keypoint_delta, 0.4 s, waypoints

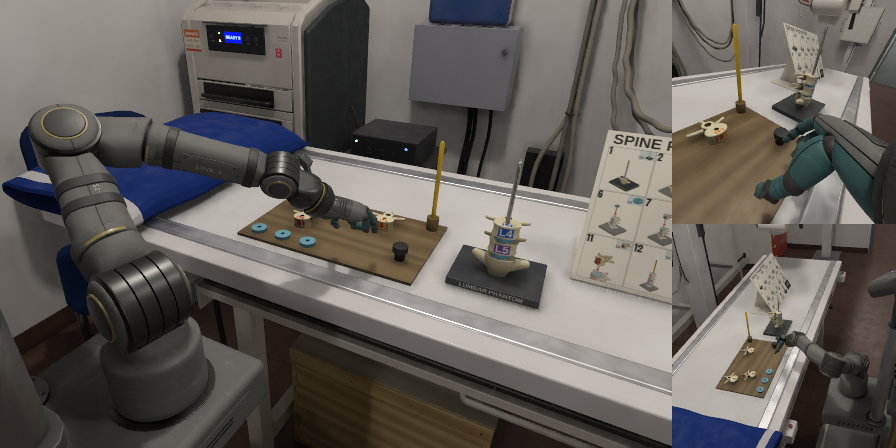R 43 430 792, 15 82 56, 97 0 -25, 43, tips 13 1 104, 13 78 106, 6 37 62. Base. Camera 515, 0 47 88, 100 -1 0

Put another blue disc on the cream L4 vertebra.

R409532548483504493494504500t499500500i500500500m500500500 B500500500
